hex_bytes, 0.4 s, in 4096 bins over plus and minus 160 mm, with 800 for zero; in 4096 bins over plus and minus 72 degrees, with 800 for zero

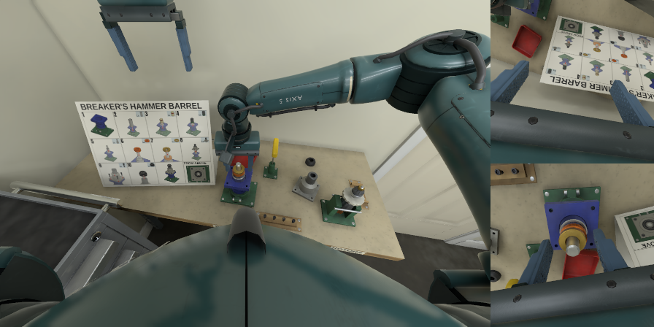R -20 391 316, 0 100 1, -100 0 0, 56. L -182 137 393, 0 100 0, -100 0 0, 110. Base. Head 0 50. Camera 544, 0 77 64, 100 0 0

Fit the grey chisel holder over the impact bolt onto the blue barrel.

7E76D75E98017FE8927E7800800800800800800000800800800800800
